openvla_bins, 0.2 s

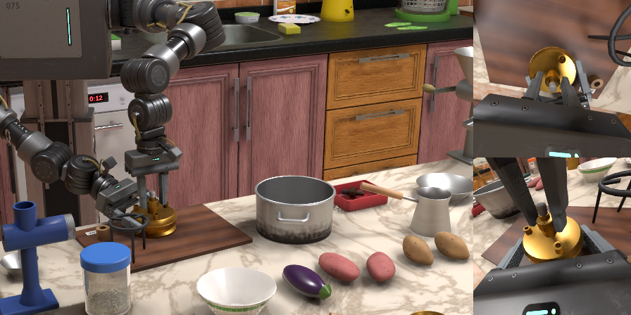R -192 137 1785, 82 46 -33, -49 29 -82, 105. L -187 97 1769, -1 94 33, -87 16 -46, 37. Camera 759, 1 -94 -33

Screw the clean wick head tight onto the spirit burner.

128 128 128 128 128 128 220 128 128 128 127 128 129 5
